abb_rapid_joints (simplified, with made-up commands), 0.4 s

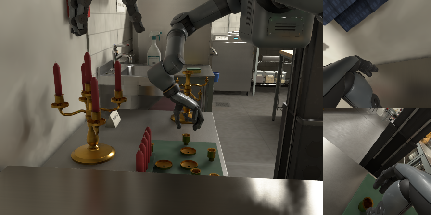R joints 60 30 -91 102 98 -75 -102, 310 -4 890, 0 1 -100, -100 0 0, 41, tips 17 18 124, 26 76 125, 6 76 124, -13 40 67. L joints -15 76 31 126 57 -91 56, 461 490 1262, 0 0 -100, -82 -58 0, 96, tips 17 13 122, 29 -106 123, 6 -107 125, -18 -107 121. Torso joints 816. Base. Camera 321 1035 1280, 8 -95 -30, -100 -8 1
T_ROB_R: MoveAbsJ [60.3,29.9,-90.9,102.1,98.4,-75.1,-101.5], v10, fine, tool0;
T_ROB_R: g_MoveTo 41.5;
T_ROB_R: Set_thumb [16.9,17.9,123.5];
T_ROB_R: Set_index [26.1,75.6,124.8];
T_ROB_R: Set_middle [5.6,76.1,124.4];
T_ROB_R: Set_ring [-13.1,39.8,66.9];
T_ROB_L: MoveAbsJ [-14.6,76.4,30.9,126.4,57.2,-91.3,55.8], v10, fine, tool0;
T_ROB_L: g_MoveTo 96.0;
T_ROB_L: Set_thumb [17.0,12.7,121.9];
T_ROB_L: Set_index [29.1,-106.0,123.5];
T_ROB_L: Set_middle [5.6,-106.9,124.6];
T_ROB_L: Set_ring [-18.0,-107.0,121.0];
Set_torso [816.0];
Set_base [0.0,0.0,0.0];

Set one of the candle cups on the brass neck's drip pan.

T_ROB_R: MoveAbsJ [58.7,28.1,-91.9,98.7,97.1,-74.3,-103.2], v60, fine, tool0;
T_ROB_R: g_MoveTo 41.4;
T_ROB_R: Set_thumb [16.8,18.1,123.5];
T_ROB_R: Set_index [26.3,75.3,124.8];
T_ROB_R: Set_ring [-13.2,39.7,66.9];
